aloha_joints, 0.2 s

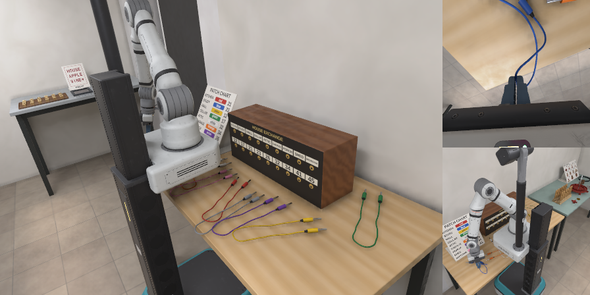R joints -82 35 128 36 18 -107, 78 418 123, -17 7 -98, -43 -90 1, 3. Torso joints 612. Base. Camera -394 -961 682, 49 76 -43, 80 -59 -11
[-1.432, 0.619, 2.227, 0.635, 0.306, -1.874, 0.02, 0.612, 0.000, 0.000, 0.000]

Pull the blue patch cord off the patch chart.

[-1.474, 0.717, 2.199, 0.803, 0.250, -2.025, 0.00, 0.612, 0.000, 0.000, 0.000]
